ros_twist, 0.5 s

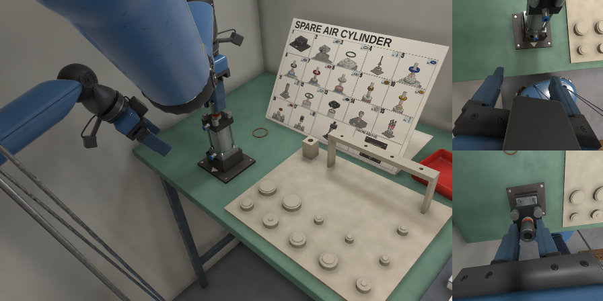R 495 142 993, -1 0 -100, -9 -100 0, 30. L 354 205 954, 46 -20 -86, -39 -92 0, 80. Base. Camera -8 -416 1431, 53 58 -61, 64 -75 -15

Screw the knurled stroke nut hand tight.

right_twist: {linear: {x: 0.001, y: 0.000, z: -0.001}, angular: {x: 0.00, y: 0.00, z: 0.70}}
right_gripper: {position: 0.019}
left_twist: {linear: {x: 0.000, y: 0.000, z: 0.000}, angular: {x: 0.00, y: 0.00, z: 0.00}}
left_gripper: {position: 0.080}
cmd_vel: {linear: {x: 0.000, y: 0.000}, angular: {z: 0.000}}
